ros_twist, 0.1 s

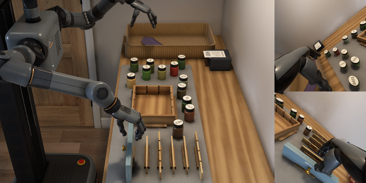R 501 -427 138, 0 0 -100, 100 3 0, 30, tips 17 23 123, 26 70 124, 6 70 124, -15 70 121. L 518 315 256, 0 0 -100, -100 0 0, 96, tips 17 13 122, 29 -106 123, 6 -107 125, -18 -107 121. Camera 599 -1515 1034, -5 84 -55, 100 5 -2

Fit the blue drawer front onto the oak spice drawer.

right_twist: {linear: {x: 0.003, y: 0.002, z: -0.010}, angular: {x: 0.00, y: 0.00, z: 0.00}}
right_gripper: {position: 0.030}
right_thumb: {thumb_x: 0.000, thumb_y: 0.000, thumb_z: 0.000}
right_index: {index_x: 0.000, index_y: 0.000, index_z: 0.000}
right_middle: {middle_x: 0.000, middle_y: 0.000, middle_z: 0.000}
right_ring: {ring_x: 0.000, ring_y: 0.000, ring_z: 0.000}
left_twist: {linear: {x: 0.000, y: 0.000, z: 0.000}, angular: {x: 0.00, y: 0.00, z: 0.00}}
left_gripper: {position: 0.096}
left_thumb: {thumb_x: 0.000, thumb_y: 0.000, thumb_z: 0.000}
left_index: {index_x: 0.000, index_y: 0.000, index_z: 0.000}
left_middle: {middle_x: 0.000, middle_y: 0.000, middle_z: 0.000}
left_ring: {ring_x: 0.000, ring_y: 0.000, ring_z: 0.000}
